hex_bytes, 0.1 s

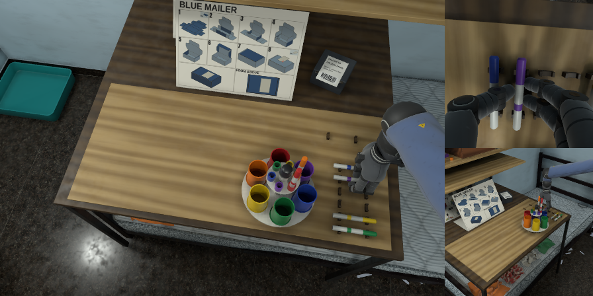R 402 985 378, 0 100 0, -16 0 -99, 12, tips 0 -18 177, 15 17 178, -15 17 178. Base. Camera 1797, -1 90 44, 100 1 0

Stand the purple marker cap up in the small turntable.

800800800800800800F0B8007F47FB8008287FC800828802800800800
